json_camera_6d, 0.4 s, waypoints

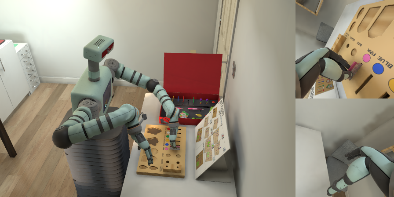R -13 250 1211, 4 80 59, 53 49 -70, 81, tips 13 -10 103, 18 89 104, 3 90 105. L 161 285 1649, 23 82 53, 16 -57 81, 5, tips 13 -30 104, 18 -47 105, 4 -47 105. Base. Camera 1266, -4 -81 -59
{"right": {"position": [-0.013, 0.250, 1.211], "rotation": [0.848, -0.341, 0.405, 0.528, 0.488, -0.695], "gripper": 0.081, "thumb": [0.013, -0.010, 0.103], "index": [0.018, 0.089, 0.104], "middle": [0.003, 0.090, 0.105]}, "left": {"position": [0.161, 0.285, 1.649], "rotation": [-0.958, 0.102, 0.267, 0.164, -0.570, 0.805], "gripper": 0.005, "thumb": [0.013, -0.030, 0.104], "index": [0.018, -0.047, 0.105], "middle": [0.004, -0.047, 0.105]}, "base": [0.000, 0.000, 0.000]}

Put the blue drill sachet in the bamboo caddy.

{"right": {"position": [-0.013, 0.250, 1.211], "rotation": [0.849, -0.341, 0.405, 0.528, 0.487, -0.696], "gripper": 0.081, "thumb": [0.013, -0.010, 0.103], "index": [0.018, 0.089, 0.104], "middle": [0.003, 0.090, 0.105]}, "left": {"position": [0.165, 0.226, 1.656], "rotation": [-0.975, 0.165, 0.150, 0.028, -0.578, 0.816], "gripper": 0.013, "thumb": [0.013, -0.027, 0.105], "index": [0.018, -0.052, 0.105], "middle": [0.004, -0.053, 0.105]}, "base": [0.000, 0.000, 0.000]}
